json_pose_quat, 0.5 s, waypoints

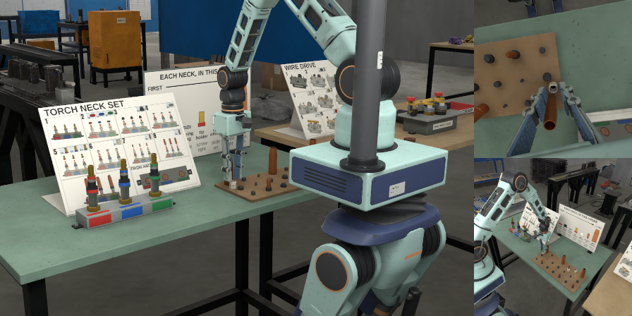R 503 2 56, 0 0 -100, -10 100 0, 28. Base. Camera -822 1045 586, 75 -60 -28, -62 -78 0
{"arm": {"position": [0.503, 0.002, 0.056], "rotation": [0.001, 0.049, -0.999, 0.002], "gripper": 0.028}, "base": [0.000, 0.000, 0.000]}

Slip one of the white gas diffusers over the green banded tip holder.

{"arm": {"position": [0.504, 0.002, 0.038]}}
